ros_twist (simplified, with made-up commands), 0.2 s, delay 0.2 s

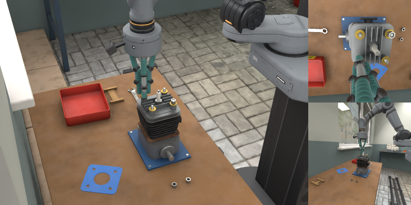R 542 -12 198, 0 0 -100, -67 74 0, 12. Base. Camera 863 844 852, -30 -74 -61, -92 38 0

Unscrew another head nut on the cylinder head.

twist: {linear: {x: 0.000, y: 0.000, z: 0.000}, angular: {x: 0.00, y: 0.00, z: 2.02}}
gripper: {position: 0.000}
cmd_vel: {linear: {x: 0.000, y: 0.000}, angular: {z: 0.00}}
